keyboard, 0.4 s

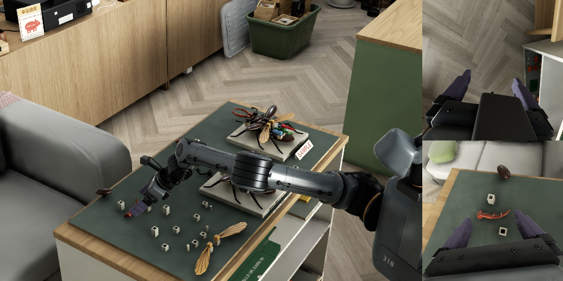R -207 1212 1535, -63 76 15, 20 -2 98, 93. L 195 1403 930, 0 100 0, -55 0 84, 94. Base. Camera 2110, 1 54 84, 100 -2 0

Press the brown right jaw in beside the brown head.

R> a5 f6 w2 q1
